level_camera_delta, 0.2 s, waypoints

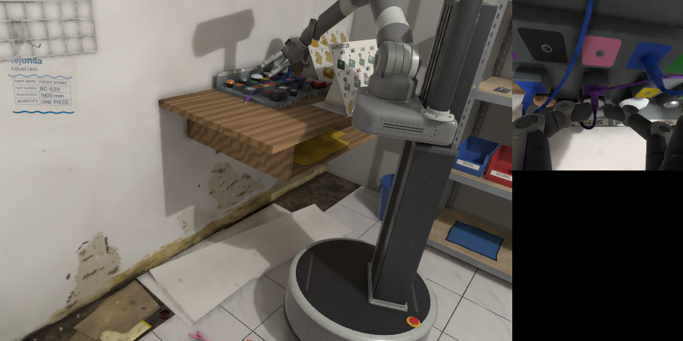R 136 420 1938, -54 78 33, -57 -5 -82, 16, tips 0 -21 157, 30 127 155, 0 18 160, -30 124 157. Base. Camera 1351, 3 45 89, 100 -7 0

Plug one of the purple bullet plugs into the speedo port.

R498499501501500500501t500501501i500498501m500499500r500500500 B500500500
